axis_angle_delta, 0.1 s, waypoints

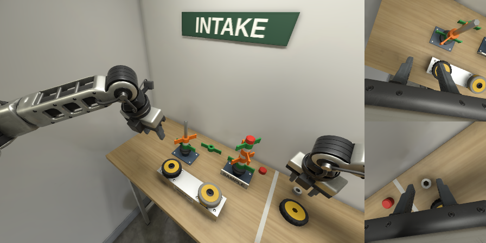R 471 -268 899, 25 -22 -94, -67 -74 0, 46. L 436 221 1022, 34 -6 -94, -18 -98 0, 50. Base. Camera 123 26 1341, 76 24 -61, 30 -95 0

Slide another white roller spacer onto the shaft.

right position: 0.2 -0.3 -0.1; rotation: 0.00 -0.53 -0.84 0.2
left position: 0.0 -0.1 0.0; rotation: 0.03 -0.97 0.24 0.5
base: 0.0 0.0 0.0
